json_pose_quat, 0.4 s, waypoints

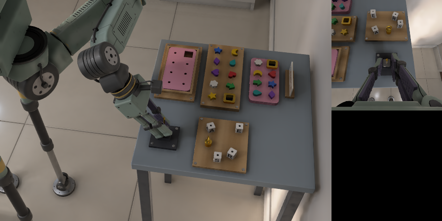R 582 -106 870, 55 -4 -83, -7 -100 0, 22. Camera 670 -766 1781, -7 61 -79, 99 11 -1
{"arm": {"position": [0.582, -0.106, 0.870], "rotation": [0.011, 0.957, -0.031, 0.288], "gripper": 0.022}}

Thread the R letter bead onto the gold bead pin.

{"arm": {"position": [0.582, -0.106, 0.873], "gripper": 0.033}}
